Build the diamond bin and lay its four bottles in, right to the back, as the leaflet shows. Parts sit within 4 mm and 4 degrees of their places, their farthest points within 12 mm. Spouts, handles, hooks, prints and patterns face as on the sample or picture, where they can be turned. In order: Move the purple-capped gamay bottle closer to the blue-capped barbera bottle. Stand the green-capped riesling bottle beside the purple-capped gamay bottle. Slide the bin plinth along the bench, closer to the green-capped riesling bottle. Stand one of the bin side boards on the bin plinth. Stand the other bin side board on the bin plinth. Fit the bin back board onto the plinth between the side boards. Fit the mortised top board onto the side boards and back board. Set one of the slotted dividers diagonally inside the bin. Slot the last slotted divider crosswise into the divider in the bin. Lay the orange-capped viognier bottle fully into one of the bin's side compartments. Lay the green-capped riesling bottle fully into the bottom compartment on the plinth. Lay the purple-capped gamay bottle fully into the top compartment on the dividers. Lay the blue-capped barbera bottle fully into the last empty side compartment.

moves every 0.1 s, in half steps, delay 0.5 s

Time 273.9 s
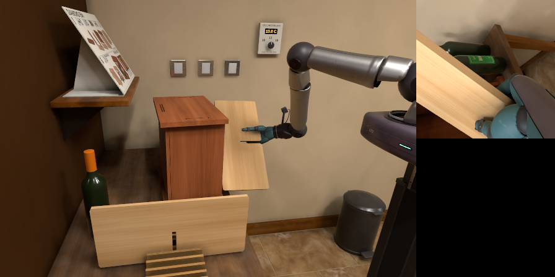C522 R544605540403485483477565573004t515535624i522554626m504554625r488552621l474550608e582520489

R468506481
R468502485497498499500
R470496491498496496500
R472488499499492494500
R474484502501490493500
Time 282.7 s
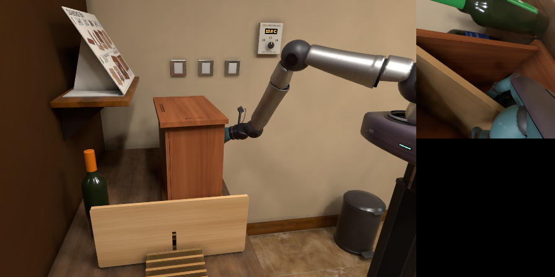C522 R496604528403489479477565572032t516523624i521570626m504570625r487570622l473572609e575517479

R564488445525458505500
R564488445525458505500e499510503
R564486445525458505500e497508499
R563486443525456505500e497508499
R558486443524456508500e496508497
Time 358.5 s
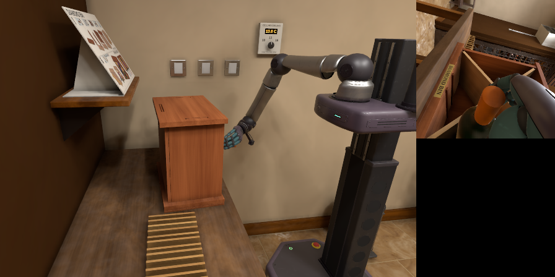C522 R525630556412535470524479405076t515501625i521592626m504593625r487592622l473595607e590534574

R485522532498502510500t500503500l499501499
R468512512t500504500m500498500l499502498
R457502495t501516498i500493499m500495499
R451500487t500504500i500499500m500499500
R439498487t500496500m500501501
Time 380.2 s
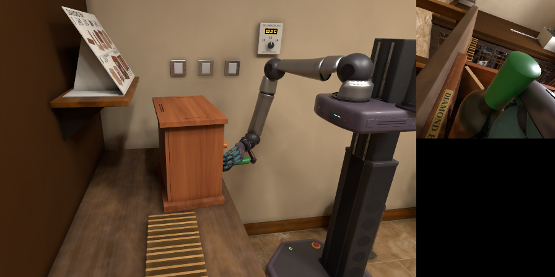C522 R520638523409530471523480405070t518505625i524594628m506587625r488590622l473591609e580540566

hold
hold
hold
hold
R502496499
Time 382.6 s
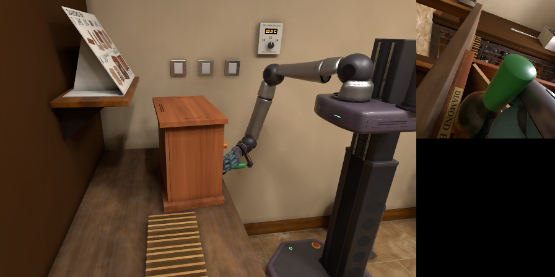C522 R518643523409529471523480405093t515494624i521605624m504599626r488599622l472599605e579545565

R603504525t500506500i500495500m500495500r500496500l500495501e544498529
R593510533500500500500t500506500i500495500m500495500r500496500l500495501
R576518542498500505500t500505500i500495500m500495500l500495500
R543526548498500510500i500494500m500496500r500496500
R512528550497502513500t500504500i500498500m500499500r500497500l500499500
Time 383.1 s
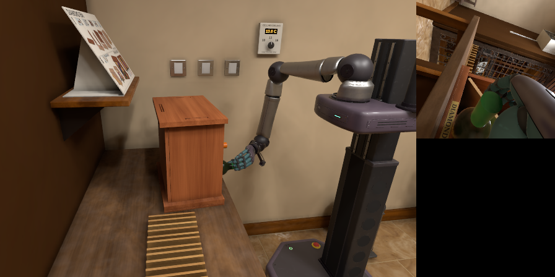C522 R535643527409529472523480405074t515503624i521593625m504591625r488591622l472593608e586543570

R483522533t500514499i500493500m500497500
R468512512t500505500i500497500m500498500
R456502493t500497500i501499500m500499500
R450500485m500501500
R441500486
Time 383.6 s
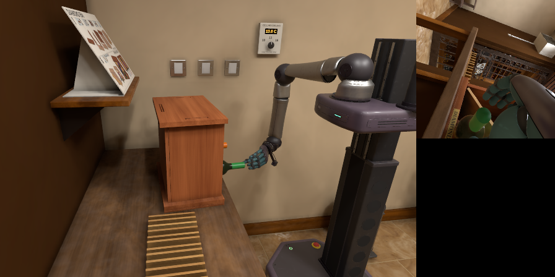C522 R551646535408527472524480405059t515510624i520585625m504584625r488586622l472585609e595546575

R440500484
R451498487m499502501
R462498488r500499500
R476498492m499502501
Rr500498499
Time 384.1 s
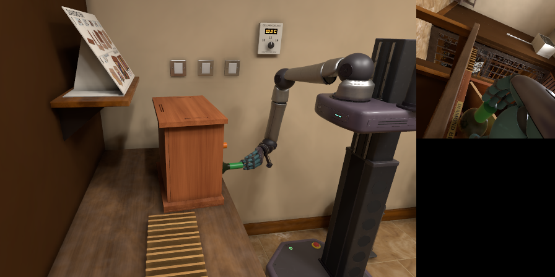C522 R545648538407523472524480405055t515512624i521582625m504582624r488584622l472586609e594551574

Rm500502501
hold
Rm500503501r500501500
Rr500501501
R499498498t500498500i500502500m499504501r500502501l500501500
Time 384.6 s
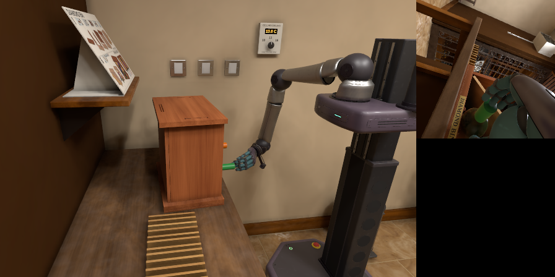C522 R537648536407524472524480405056t515511624i521583625m504582625r488584622l472586609e590552571

R512494498499502503500
R527490495t500494500i500506500m499508501r500506500l501502500e515490512
R540480482501500497500e513474516
R545474470503498492500t500494500i500506500r500506500l500506499e508458516
R540472464502496490500t500495500m501501499r500504500e501454511
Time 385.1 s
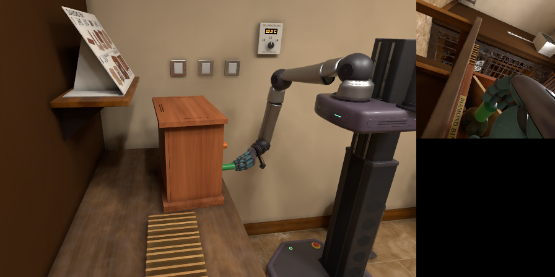C522 R537648536407524472524480405057t515511624i521583625m504584625r488583622l472586609e590552571

R529478469503498492500l499504499e496464505
R518486482
R509494491
hold
hold
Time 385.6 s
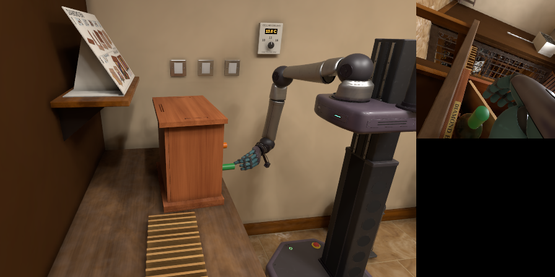C522 R542645533407525472523480405072t515504624i521590625m503592626r488590622l473591608e592548573

B499499500
B496491500
B490478500
B483463500
B477453500
B475448499
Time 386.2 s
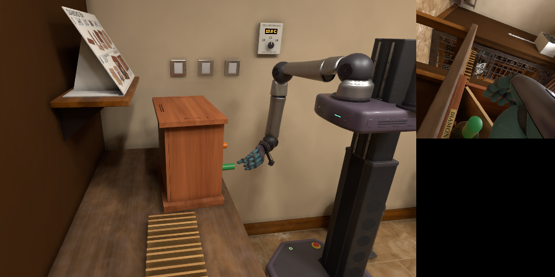C522 R545643530408528472523480405075t515502624i522591625m504592625r488592622l472593608e591543574

B476449499
B479455500
B483465500
B490479500
hold
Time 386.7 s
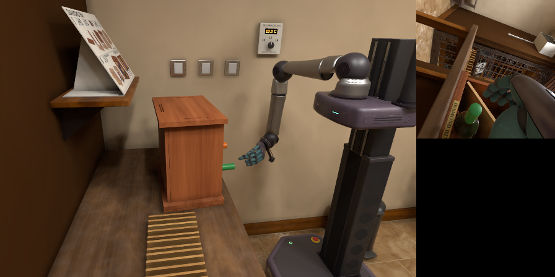C522 R549643543408528472523480405075t515502624i522591625m504592625r488592622l472593608e595543588

hold
hold
hold
hold
hold
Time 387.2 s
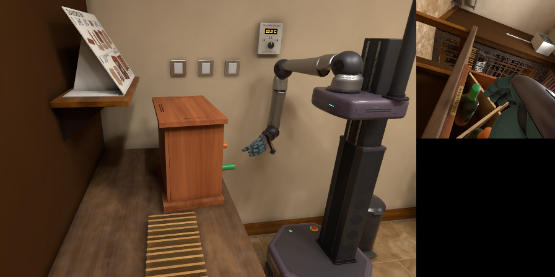C522 R556643567408528472523480405075t515502624i522591625m504592625r488592622l472593608e602543611

hold
hold
R496486505496506497500i499501500m500501500r500501500l500501500
R488470511492512493500t500499500i499502500m500502500r500502500
R476448519485520488500i500502500
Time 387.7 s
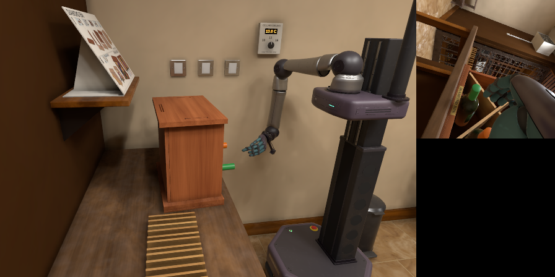C522 R556643566408528472523480405075t515502624i522591625m504592625r488592622l472593608e601543610

R470432525480528483500t500498500i500502500m500502500r500502500l500502499
R464420530478532480500
R461416534476536479500t500498500i500502500m500502500r500502500l500503499
R459414535476536479500e521418510
R459412535476536479500t500498500i500502500m500502500r500502500l499504498e527416509
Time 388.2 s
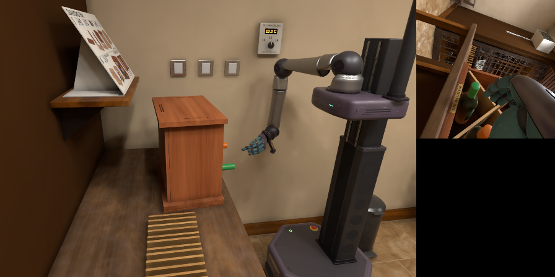C522 R555642567408529474521478405076t515501624i521592625m504592625r488593622l472593608e602542611

R459412535476536479500e527412504
R458410533476536479500t500498500i500502500m500502500r500502500l500503499e520410494
R458412533476536479500e520410490
R458412533476536481500t500498500i500502500m500502500r500502500l499504498e519408484
R459412535476536481500l499503499e521406480
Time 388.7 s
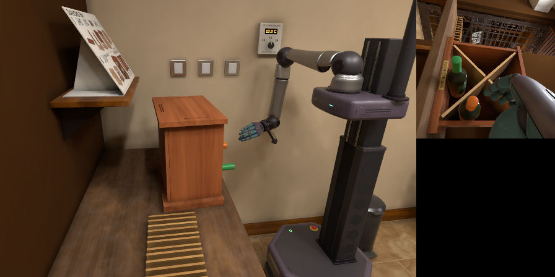C522 R547626574409539489495462408081t515499624i521595625m504595625r488596622l473595607e605527613

R459412535476536479500i500501500m500502500r500502500l499503499
R458410535476536479500t500499500i500501500
R458412535474538480500i500501500
R457416534475538482500
R457422531475538482500t500499500i500501500m500501500r500501500l500501499
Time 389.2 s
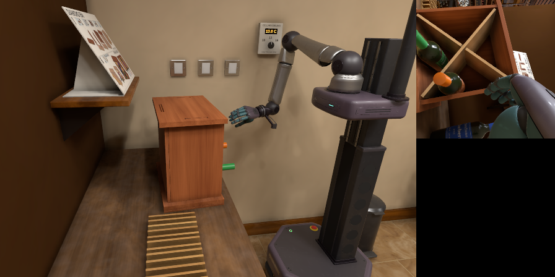C522 R538609582415553504465450421087t515496624i521598625m504597625r487598622l473596606e609508612

R459428530475536482500
R460434527474536484500i500501500m500501500
R462444526472538485500l500501500
R464452526473538487500t500499500m500501500r500501500l500501500
R465460523472538490500
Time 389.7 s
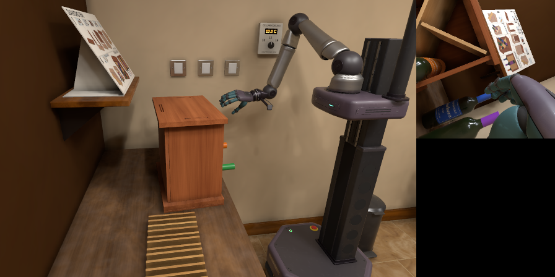C522 R529591591427567515438445444090t515494624i521599625m504599625r487600622l472599605e613488605

R465468520473538491500t500499500i500501500m500501500r500502500
R466478517473540491500m500501500
R467486515471540492500t500499500i500501500m500501500l500501500
R470496511472540494500m500501500
R472502510471540497500
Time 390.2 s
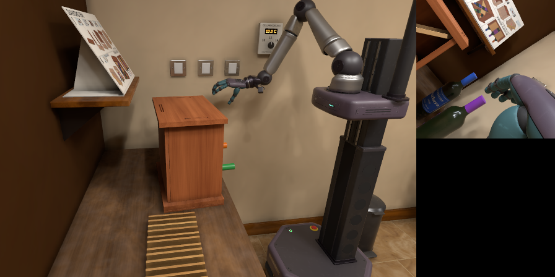C522 R521579597441578518420445475092t515493624i521601625m504600625r487601622l472601604e614475595

R472508508472540499500
R474512507472540499500
R474514507473540500500e460508475
R474516507473540500500e459508474
R475516508472540499500e458508472
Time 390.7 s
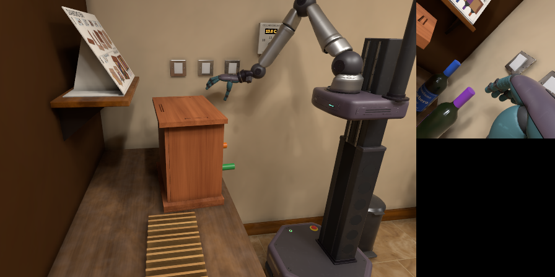C522 R514575601451585516415449510095t515492624i521602625m504602625r487603622l472600604e610470589

R474516507472540499500e457506466
R474516507472540499500e458506463
R476516506472540499500e457508459
R474514507472540499500e457508457
R474514507472540499500e456510455
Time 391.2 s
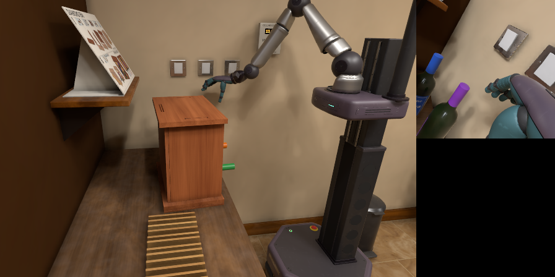C522 R507578603456589511423456547096t515491624i521602625m504602625r487603622l472600605e601471582

R475516508472542499500e456512455
R475516508474542498500
R475516508472540499500
R474514507473540500500
R477514507473540500500
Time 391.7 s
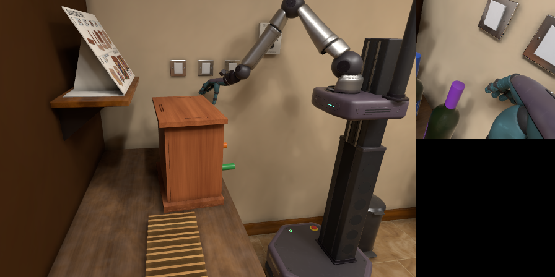C522 R502582604459591505439468572096t515491624i521602625m504602625r487603622l472600605e594473576

R479514507475538499500
R482512505479530499500
R488510502484522499500
R495506503491514500500
hold
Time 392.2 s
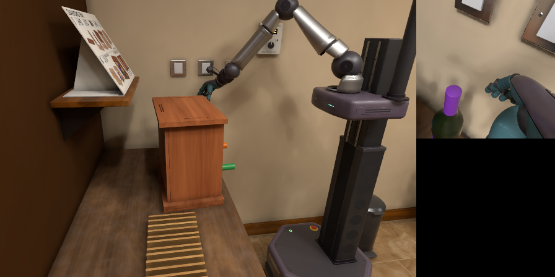C522 R496585606460592499463485592096t515491624i521602625m504602625r487603622l472600605e585476567

hold
hold
R494516497498500501500
R487536496
R474560493
